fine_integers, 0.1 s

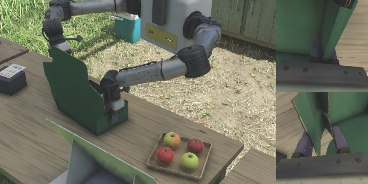R 561 -114 962, -1 35 -94, -3 94 35, 47. L 551 192 843, 1 1 -100, -4 100 1, 9. Base. Camera 1420 1268 1846, -58 -62 -54, -74 68 1
56088,-11357,96160,504,-30855,-5623,4709,55132,19150,84312,-612,31341,138,924,0,0,0

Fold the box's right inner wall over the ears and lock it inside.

56194,-17003,95802,469,-30200,-8258,6341,55045,19061,84122,-597,31355,181,634,-2,2,1
